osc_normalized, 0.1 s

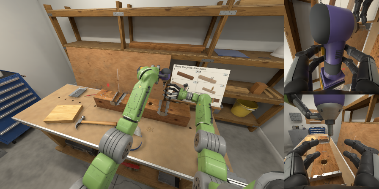R 709 -218 280, 51 86 1, 86 -51 3, 64, tips 19 -40 142, 18 40 142, -18 40 142, -18 -40 142. L 744 -137 397, 86 -34 -37, -36 9 -93, 44, tips 19 38 146, 18 -23 145, -18 -24 145, -18 32 146. Base. Camera 124 -7 708, 78 -4 -62, -5 -100 0

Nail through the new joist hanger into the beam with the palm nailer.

[-0.022, -0.039, 0.010, 0.000, 0.000, 0.000, -0.30, 0.000, 0.000, 0.000, 0.000, 0.000, 0.000, 0.000, 0.000, 0.000, 0.000, 0.000, 0.000, -0.006, -0.015, -0.026, 0.000, 0.000, 0.000, 0.53, 0.000, 0.000, 0.000, 0.000, 0.000, 0.000, 0.000, 0.000, 0.000, 0.000, 0.000, 0.000, 0.000, 0.000, 0.000]
